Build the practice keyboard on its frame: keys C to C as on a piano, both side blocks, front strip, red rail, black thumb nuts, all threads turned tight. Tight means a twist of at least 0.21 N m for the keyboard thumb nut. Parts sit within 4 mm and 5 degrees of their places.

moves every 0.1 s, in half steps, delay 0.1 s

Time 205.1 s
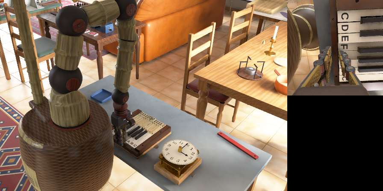C533 R476761542500600500567500574020e481588545

R545440503
R572448504
R560468502
R526488499
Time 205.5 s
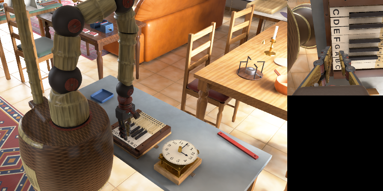C533 R484751543500600501567499574020e481577539

hold
hold
hold
hold
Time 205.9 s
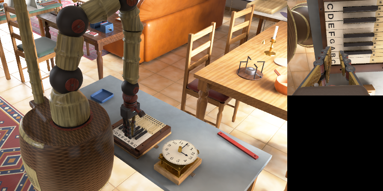C533 R488750543499600501567500574020e483576539

hold
hold
hold
hold
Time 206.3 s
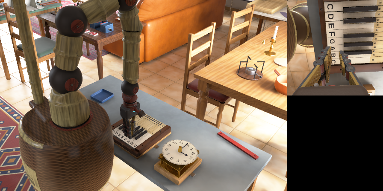C533 R488750543499600501567500574020e482576539

hold
R527494500500512500521
R576490504500534500500
R595490506500542500500
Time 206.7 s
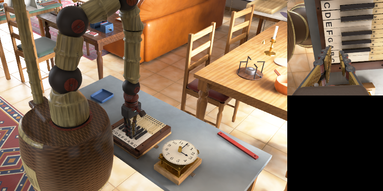C533 R491749544500600501572500570020e484576539

R569494504500532500500
R539494501500522500500
R526492499501520498500
R524492501501518498500
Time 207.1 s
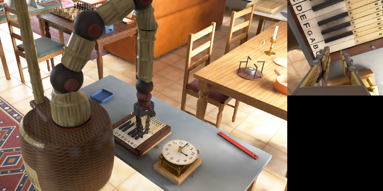C533 R505748545500600500586500552032e496575539

R528494503500518500500
R530496503500518500500
R530496503500518500500
R526496502500518500500
